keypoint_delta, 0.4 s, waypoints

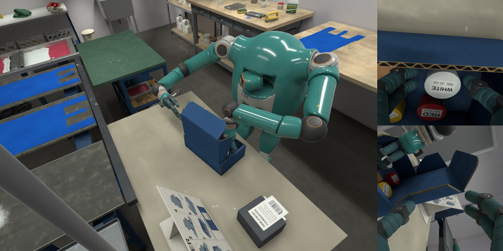R -106 632 748, 51 0 -86, -22 -97 -13, 72, tips 0 -46 145, 12 44 147, -12 44 147. L 97 795 634, -11 98 -14, 67 -3 -74, 65, tips 0 42 145, 12 -38 146, -12 -41 146. Base. Camera 817, -6 69 72, 100 9 0

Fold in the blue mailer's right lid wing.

R546501494485490492511511507t500509500i500492499m500492499 L499512501511497490503504498t500500500i500489503m500500500
